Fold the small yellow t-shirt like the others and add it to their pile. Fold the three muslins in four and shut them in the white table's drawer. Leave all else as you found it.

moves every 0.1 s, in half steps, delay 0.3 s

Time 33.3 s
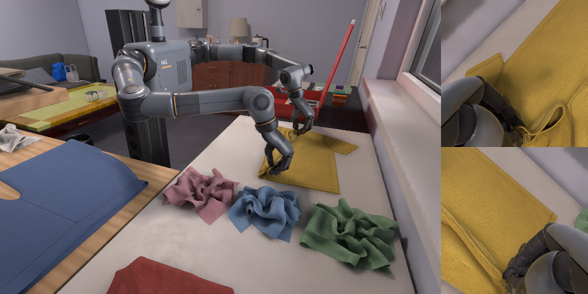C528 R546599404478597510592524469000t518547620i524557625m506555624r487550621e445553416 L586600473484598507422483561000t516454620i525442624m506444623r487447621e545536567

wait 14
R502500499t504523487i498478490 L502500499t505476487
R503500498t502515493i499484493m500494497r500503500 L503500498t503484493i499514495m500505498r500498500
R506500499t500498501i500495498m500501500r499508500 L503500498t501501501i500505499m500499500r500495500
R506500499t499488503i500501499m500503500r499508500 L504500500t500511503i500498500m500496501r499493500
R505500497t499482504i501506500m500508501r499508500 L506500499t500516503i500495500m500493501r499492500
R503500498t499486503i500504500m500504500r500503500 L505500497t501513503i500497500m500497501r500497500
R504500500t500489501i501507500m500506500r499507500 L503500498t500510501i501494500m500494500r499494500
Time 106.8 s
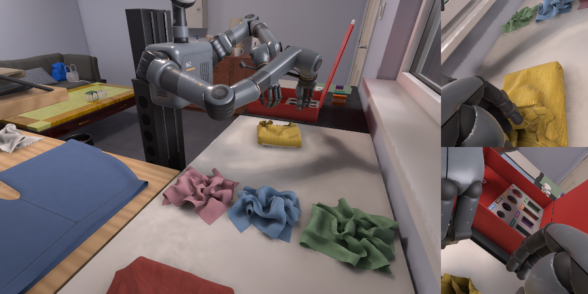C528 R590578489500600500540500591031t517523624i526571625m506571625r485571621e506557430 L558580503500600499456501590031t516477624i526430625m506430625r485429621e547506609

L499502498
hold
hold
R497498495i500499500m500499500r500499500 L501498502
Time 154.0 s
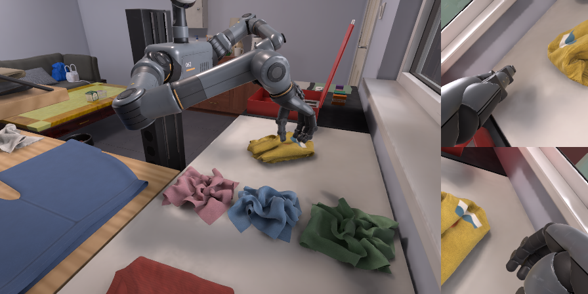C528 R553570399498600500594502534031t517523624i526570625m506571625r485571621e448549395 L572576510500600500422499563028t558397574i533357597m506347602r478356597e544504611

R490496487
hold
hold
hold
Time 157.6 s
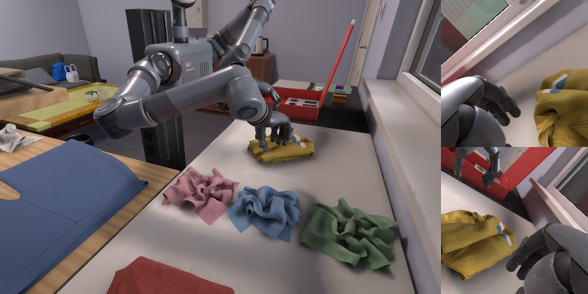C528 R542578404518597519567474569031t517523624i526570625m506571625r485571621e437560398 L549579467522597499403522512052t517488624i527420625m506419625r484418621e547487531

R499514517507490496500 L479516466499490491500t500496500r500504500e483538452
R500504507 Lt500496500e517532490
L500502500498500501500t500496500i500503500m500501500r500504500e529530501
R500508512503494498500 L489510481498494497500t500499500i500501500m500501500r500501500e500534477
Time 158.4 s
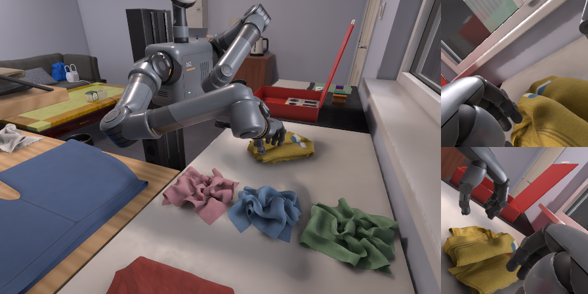C528 R542585412521592532553461576031t517523624i526570625m506571625r485571621e438567401 L540586452534594503406535493036t517480624i526428625m506427625r485428621e538503508

L503498505498500501500t499504501i500499501e533542508
R498506508503496498500 L492506484500494496500t500499500i500501500r500503500e503546486
R494518518509488495500 L475520454499486491500t501489498i499507499m500503500e460552457
R497526518508488493500 L474528457499488491500t500496499i500503499m500501500e453548456
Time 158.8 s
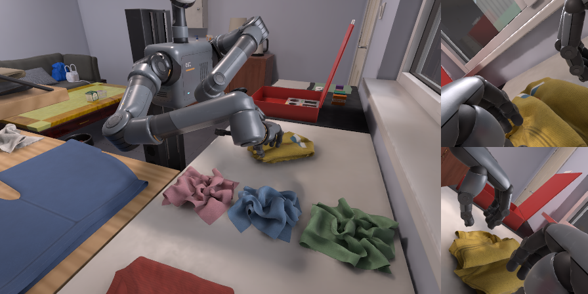C528 R541587414522591535549459576031t517523624i526570625m506571625r485571621e439568401 L538587448537593505408537490030t517476623i526430625m506429624r485429621e542513506

R500526512 L489526481500494496500t500490497i499507498m500503499e479534480
R502524508 L502524499t499505501i500498500m500501500e497520495
R501524506 L505524504i500497501e503520498
R500524504 L503526501e504522500
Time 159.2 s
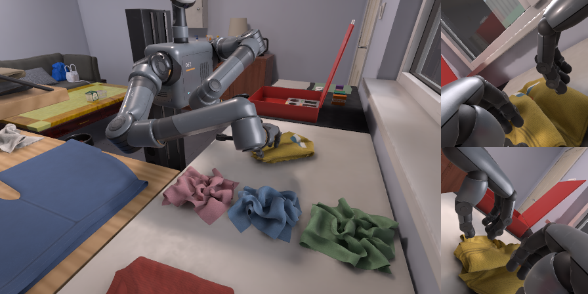C528 R541591417523588541543453577031t517523624i526570625m506571625r485571621e440572403 L534592441541591509411542483020t517469622i525435624m506431624r485432621e536523499

R501524502 L503526498
R501524502 L504524500
R500524504 L504522502
R500518504 L501518502
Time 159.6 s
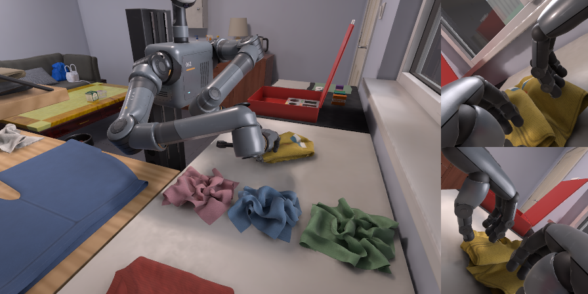C528 R541596418523588540543453578031t517523624i526570625m506571625r485571621e440574404 L535597441541591508411542482025t517474623i525433625m506432624r485432621e536527499

hold
hold
hold
hold
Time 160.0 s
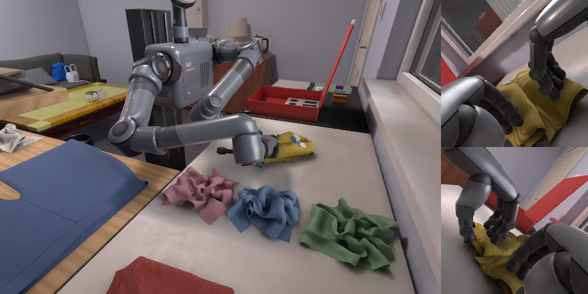C528 R541600418523589540543454578030t517524624i526570625m506571625r485571621e440575405 L536602441541591508411542482025t517474623i525432625m506432624r485432621e536529499

hold
R501502502t500501500i500498500m500498500r500498500 L503498501t500499500r500503500
R502504503t500506499r501494500 Lt501495499i500503499m500501500r501506500
R503504505t501518495i499492498m500495498 L503498501t500498500i500502500m500502500r500502500
Rt503529490i499485496m500492497r500496500 L504498502t500495499i500503499r500503500
R502500503t504531486i499482494m500490496r500497500 Lt501485496i499508498m500504499r500502500
Rt503521490i499486495m500492498r500497500 Lt500498500i500503500m500504500r500503500
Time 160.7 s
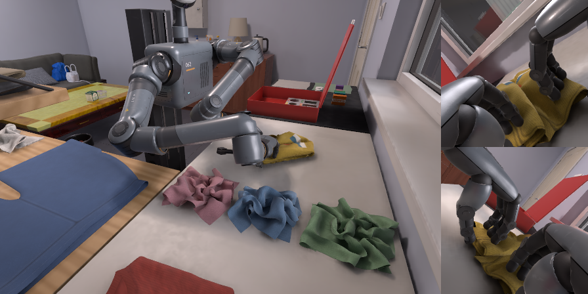C528 R542601419523589540543454578024t517528623i525569624m506569625r486567621e440576405 L536601441541591508411542482022t517471623i525434624m506433624r486436621e536529499

R501500502t502517492m500493499r500497500 Lt500501501i500501501m500504500
R501502502i499486495r500497500 L503500501t500501501i500499501m500501500r500503500
Rt502518491i499485495m500492498r500497500 Lt502484494i499509497m500504498r500503500
R501502502t503519490i499483494m500491497r500497500 L503502501t504470487i499517494m500508497r500503500
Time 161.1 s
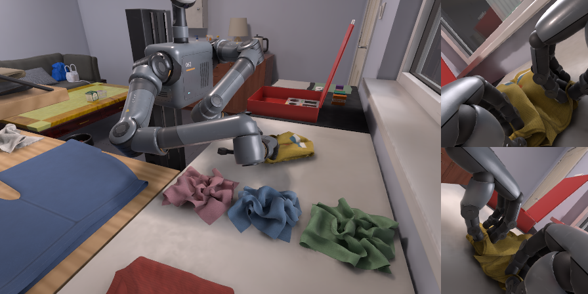C528 R542601419523589540543454578000t518546618i525561622m506562622r486563621e440576405 L537601441541591508411542482010t517464622i525439624m506437624r486438621e536529499

R502502503t503520490r500497500 Lt504472486i499516493m500509497
Ri499482493m500491496r500497500 Lt503478489i499514494r500502500
R501500502t503521489 Lt504479489i499516493m500506498r500502500
R501502502t503521489m500490497r500498500 L503500501i499517493m500507498r500503500
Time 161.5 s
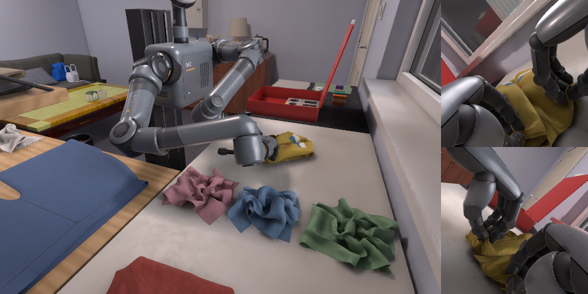C528 R542602420523589540543454578000t518546619i525561623m506561623r486560621e440576405 L537601442541591508411542482000t517454619i524442623m506442622r486441621e537529499

Ri498481493 Lt504479489
Rm500490496 Li499518493m500508497r500502500
Rt503522488i498480492m500490495r500499500 Lt504479489r500502500
Rt503523488r500498500 Lt505479488i498519492m500509496
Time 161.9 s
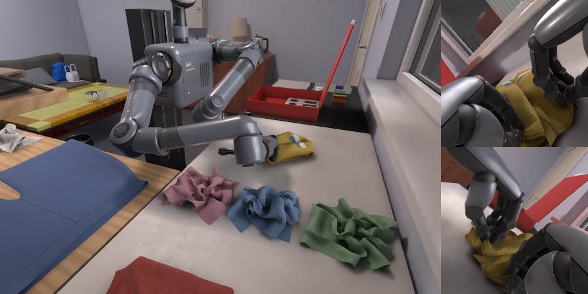C528 R543602420523589540543454578000t519546619i525561624m506561624r487557621e440576405 L537601442541591508411542482000t517452619i525442623m506443623r487444621e537529499

Rm500489496 Lt505478488
Lr500501500
Rt503524487m500489495
Ri498479492 Lm500510496r500501500
Li498519491
Ri498479491m500488495r500499500
Ri498479491 L498500501r500501500
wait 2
Rt503525486 Lt506478488
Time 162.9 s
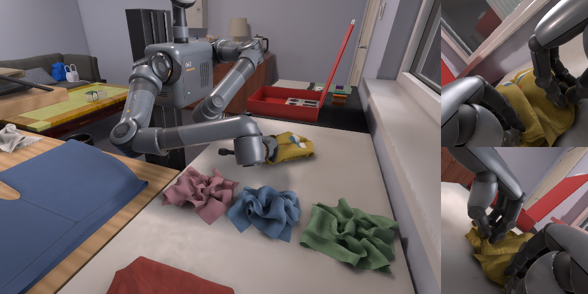C528 R543602420523589540543454578000t518546620i525560625m506560625r487554621e440576405 L537601442541591508411542482000t516451619i524444624m506443624r487447621e537529499

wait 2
Li498519491m500511495
hold
R500488500498502501500 L501488506500502500500
R499466498498506504500 L504468511499504503500
R497448499494508506500 L508454516499506505500e522452522
R497444499493510504500 L509450518500506507500e517436525
R497448499493512504500 L512450523500508507500e515432528
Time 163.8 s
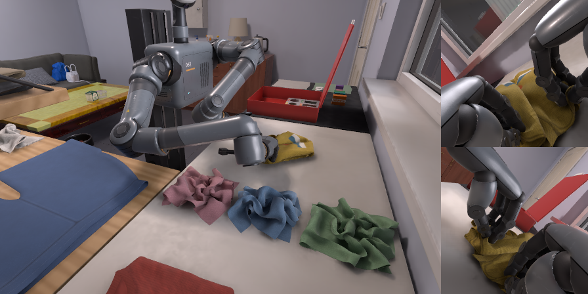C528 R543600420523589539544454577000t518546620i525560625m506560625r487554621e439575404 L537600442541591508411542483000t516451619i524444624m506443624r487448621e539526501

R493454500492514507500e477466486 L513456529500510507500e519432535
R494458501492516507500e474462488 L513460537501510509500e519432543
R494460501492518507500 L515460540501510509500e516434546
R492460502492518507500 L515460540500510507500r500501500e512436551
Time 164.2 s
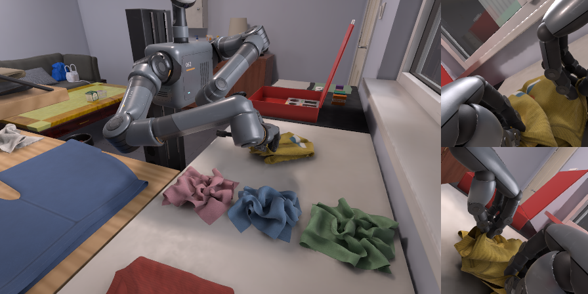C528 R542589419522592533552460575000t518546620i525560625m506560625r487554621e436568401 L539589447537593504408537489000t516451619i524444624m506443624r487448621e543511507

R492458502493516504500 L514460538500510507500e512442556
R494460501493516504500 L513460537501510509500t506477487
R494460501492516507500 L515458537501510509500
R494468501494512506500 L513468529501508506500
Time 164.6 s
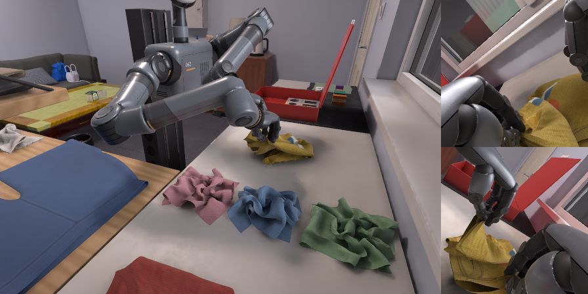C528 R540580420521595524564468570000t518546620i525560625m506560625r487554621e431561399 L542580455531595501405531496000t515451619i524444624m506443624r487448621e546497519

R498484501497506502500 L507486515501504502500
R499498498
hold
hold
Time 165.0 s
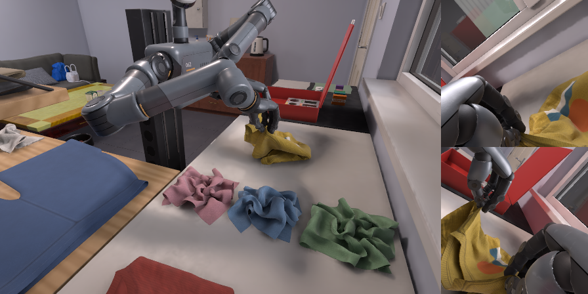C528 R539573420519597517572474564000t518546620i525560625m506560625r487554621e428555398 L545573462526597499403526503000t515451619i524444624m506443624r487449621e550492529

hold
hold
hold
hold
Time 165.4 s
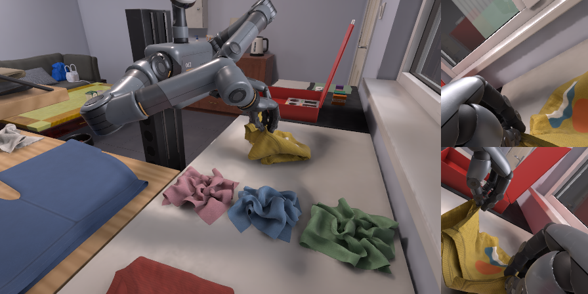C528 R539573419520597517572474564000t518546620i525560625m506560625r487554621e428555398 L545573462526597500404526503000t515451619i524444624m506443624r487449621e550492529

hold
hold
hold
hold
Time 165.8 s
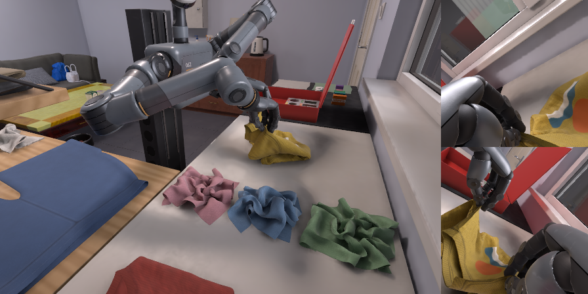C528 R539573419520597517572474564000t518546620i525560625m506560625r487554621e428555398 L545573462526597500404526503000t515451619i524444624m506443624r487449621e550492529

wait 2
R498474508498508504500 L508474516500506504500
R495450515497516507500 L514450531500510507500
R495440519495518508500 L518440541500512507500
R495442519495518508500 L518442541501512509500
R495442515494516506500i498479491e495454496 L517442536501510509500
R494442513496516505500e499454498 L518444534501510509500
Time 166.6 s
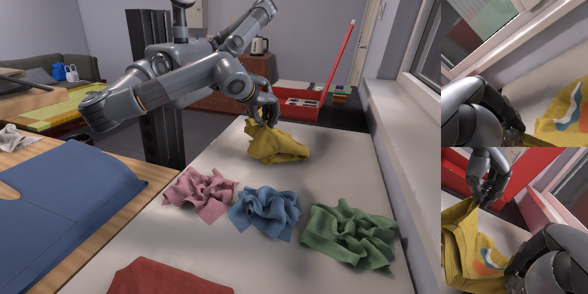C528 R538566421518597514578477559000t518546620i525560625m506560625r487554621e427549398 L547566466523597498403523508000t515451619i524444624m506443624r487449621e553488541

R495442515497518507500r500499500e503456498 L516442535501512509500
R496442516495518508500 L515442537502512508500
R494440518497514507500 L511440531501510506500
R493434516499514505500 L507434524501510506500
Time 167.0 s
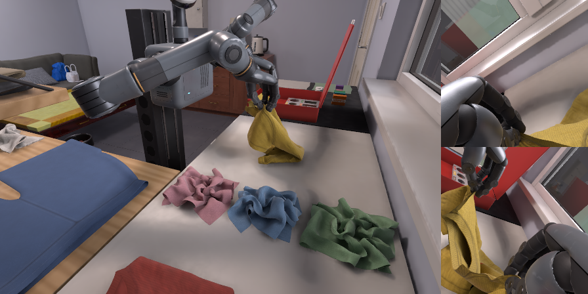C528 R537553424514599509586483549000t518546620i525560625m506560625r487554621e427539397 L551553474516599497403516516000t515451619i524444624m506443624r487449621e555486560

R491432512499514505500 L504432519503512505500
R490432515497512507500 L504432519503512505500
R493432516497512507500 L504432519501510506500e485496542
R493432516499514505500 L505432520501510506500
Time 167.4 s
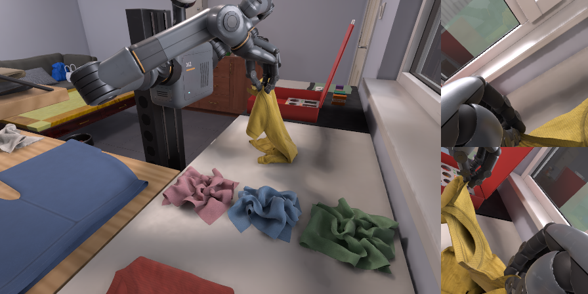C528 R535540428510599505592489538000t518546620i525560625m506560625r487553621e430532397 L553540481511599497404511525000t515451619i524444624m506443625r487449621e554486573

R493432516499514505500 L503432521501512506500
R492432514499512505500 L502432520501512506500
R493432511498510504500 L501434513502510503500
R492432510498510504500 L500434507502508503500
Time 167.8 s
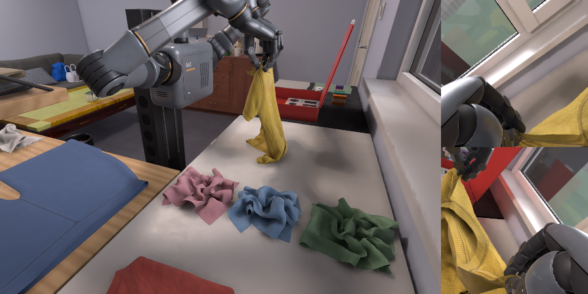C528 R533525431507600502596493528000t518546620i525560625m506560625r487553621e437526396 L553525485506600498406507533000t515450619i524444624m506443625r487449621e551486581

R491432508499510503500 L496432505502508503500
R491432505499508503500 L496432505501508502500
R491432505499508505500 L497432507501508502500e488484496
R492432507499510505500 L497432507502508503500e487482494
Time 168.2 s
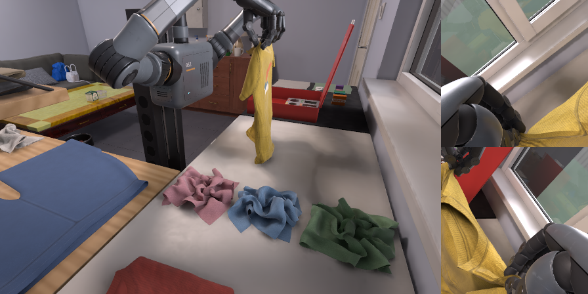C528 R531510434504600501598496520000t518546620i525560625m506560625r487553621e446520396 L553510488503600498408503540000t515451619i524444624m506442625r487449621e550485583

R493432509499510503500 L499432505502508503500
R492438507499508503500e519456516 L498438504502508503500
R493462504 L497462502
R497486502
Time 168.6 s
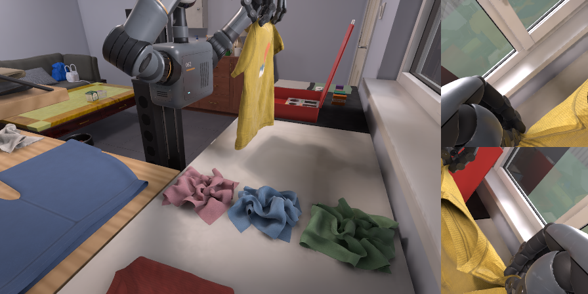C528 R529495435501600500599499513000t518546620i525560625m506560625r487553621e455512399 L552495489500600500411501546000t515451619i524444624m506442625r487449621e548481581

L500500500
hold
hold
hold
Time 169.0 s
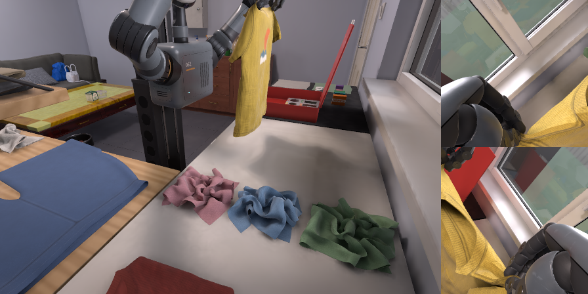C528 R528488436499600500599501511000t518546620i525560625m506560625r487553621e456508400 L552488490499600500412499548000t515451619i524444624m506442625r487449621e547480579

hold
hold
hold
hold
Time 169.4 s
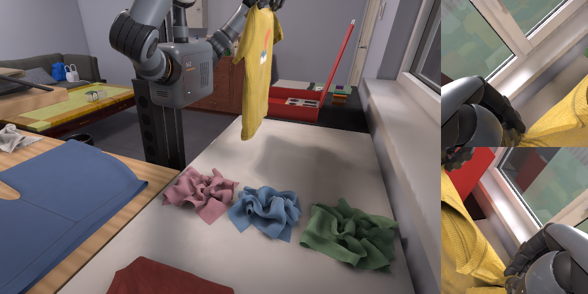C528 R528488436500600500599500511000t518546620i525560625m506560625r487553621e456508400 L552488490499600500412499548000t515451619i524444624m506442625r487449621e547480580

hold
hold
hold
hold
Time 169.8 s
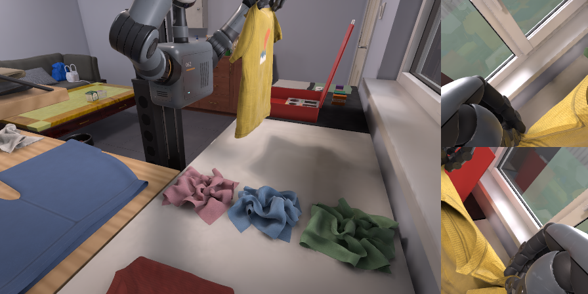C528 R528488436500600500599500511000t518546620i525560625m506560625r487553621e456508400 L552488490499600500412499548000t515451619i524444624m506442625r487449621e547480580

hold
hold
hold
hold
